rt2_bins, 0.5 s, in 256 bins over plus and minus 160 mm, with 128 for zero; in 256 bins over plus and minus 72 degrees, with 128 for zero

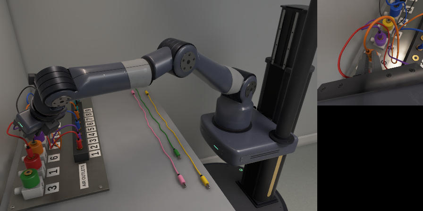R 774 119 109, 41 -49 -77, -76 -65 0, 11. Base. Camera 625 751 498, -27 -84 -48, -95 31 0

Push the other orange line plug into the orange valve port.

0 127 128 109 128 128 128 255 128 128 128
